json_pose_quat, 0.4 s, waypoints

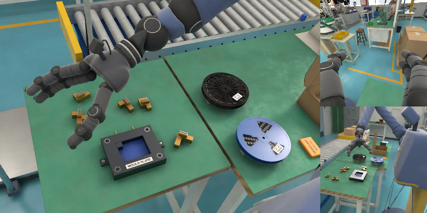R 486 259 341, -22 91 -35, 98 19 -11, 143, tips 0 -84 177, 15 82 179, -15 82 179. Camera 84 294 805, 54 -38 -75, -48 -87 10
{"arm": {"position": [0.486, 0.259, 0.341], "rotation": [0.469, -0.545, -0.613, -0.327], "gripper": 0.143, "thumb": [0.000, -0.084, 0.177], "index": [0.015, 0.082, 0.179], "middle": [-0.015, 0.082, 0.179]}}

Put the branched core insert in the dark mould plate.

{"arm": {"position": [0.540, 0.235, 0.287], "rotation": [0.418, -0.733, -0.511, -0.165], "gripper": 0.115, "thumb": [0.000, -0.072, 0.176], "index": [0.015, 0.063, 0.178], "middle": [-0.015, 0.063, 0.178]}}
